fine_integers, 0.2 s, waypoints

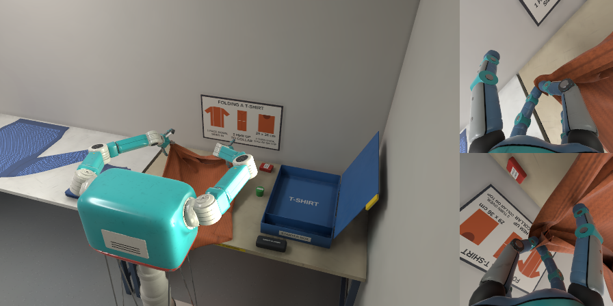R 723 -156 232, 79 -1 -61, 0 100 -1, 0, tips 0 -5 124, 75 0 122, 0 8 123, -75 0 122. L 721 234 233, 79 -1 -62, -1 -100 1, 0, tips 0 14 120, 76 0 122, 0 5 121, -76 0 122. Base. Camera -915 -691 1456, 77 26 -58, 31 -95 -1
72291,-15570,23197,-77,22296,-135,0,0,-458,12361,7525,0,12200,0,842,12291,-7528,0,12198,72094,23367,23304,28164,-87,13709,0,0,1387,12035,7565,0,12198,0,462,12112,-7579,0,12177,0,0,0

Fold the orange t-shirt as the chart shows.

70388,-15596,23199,-67,22297,-133,0,0,2571,9795,7493,0,12214,0,-2869,8781,-7494,0,12213,70142,23442,23309,28171,-78,13705,0,0,-855,10458,7573,0,12200,0,3625,8630,-7576,0,12184,1686,0,0
